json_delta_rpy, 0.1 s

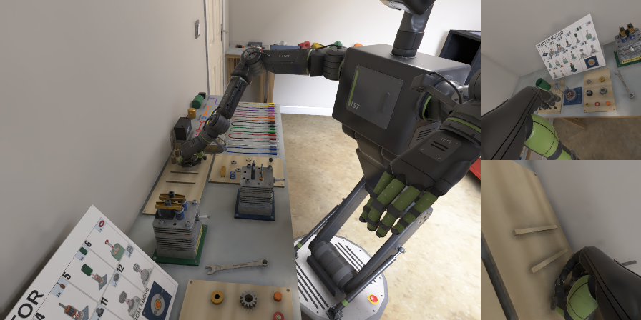R 563 -372 0, 5 -26 -96, 100 -3 6, 3, tips 18 33 107, 18 58 108, 6 44 68, -10 40 60, -21 40 55. L 405 344 339, 0 0 -100, -100 0 0, 96, tips 15 12 123, 21 -106 124, 4 -106 125, -13 -107 122, -28 -104 102. Base. Camera 780 530 652, -36 -74 -56, -90 43 2

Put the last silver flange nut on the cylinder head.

{"right": {"position": {"x": 0.2, "y": -0.1, "z": 3.6}, "grip": 0.00, "thumb": {"thumb_x": -0.2, "thumb_y": -2.8, "thumb_z": 1.3}, "index": {"index_x": 0.0, "index_y": 1.7, "index_z": 1.0}, "middle": {"middle_x": 0.0, "middle_y": 0.0, "middle_z": -0.9}}}
